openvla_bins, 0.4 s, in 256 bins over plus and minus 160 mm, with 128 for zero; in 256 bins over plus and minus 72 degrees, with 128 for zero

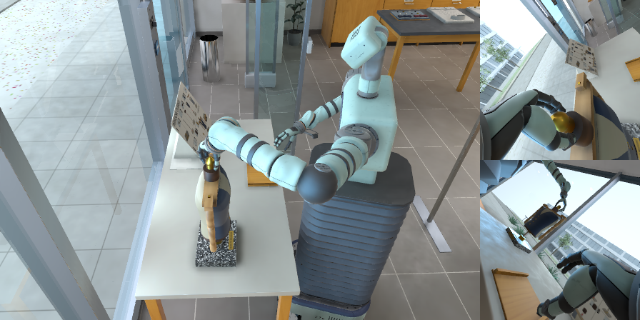R 197 -64 1669, -52 83 21, -64 -21 -74, 64, tips 13 1 105, 20 78 105, 5 78 105. L -93 11 1113, 1 77 64, 67 47 -57, 36, tips 12 -15 104, 20 -64 105, 6 -64 105. Base. Camera 1142, -1 -77 -64

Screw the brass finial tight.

128 128 128 128 128 128 204 128 128 128 128 128 128 128 128 128 127 128 128 128 128 128 85 128 124 128 128 132 128 128 131 128 128 128 128
